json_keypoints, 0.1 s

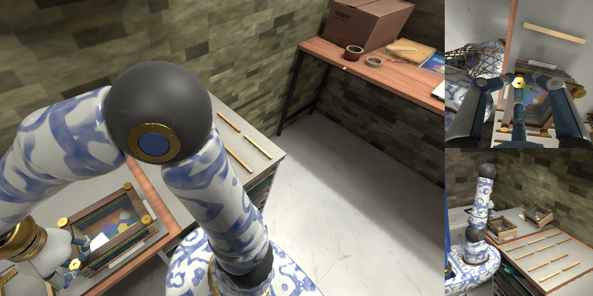R 301 295 113, 0 0 -100, 96 -29 0, 19, tips 0 -17 146, 15 9 146, -15 9 146. Base. Camera 0 103 663, 50 -40 -77, -63 -78 0
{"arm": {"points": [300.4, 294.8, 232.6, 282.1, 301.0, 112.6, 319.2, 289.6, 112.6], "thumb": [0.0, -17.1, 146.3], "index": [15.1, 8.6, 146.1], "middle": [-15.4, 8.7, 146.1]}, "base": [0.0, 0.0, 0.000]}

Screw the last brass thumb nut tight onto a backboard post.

{"arm": {"points": [300.1, 294.8, 231.4, 291.9, 303.5, 111.4, 309.2, 286.7, 111.4], "thumb": [-1.0, -8.2, 142.5], "index": [5.3, 4.0, 141.4], "middle": [-4.3, 2.0, 140.2]}}
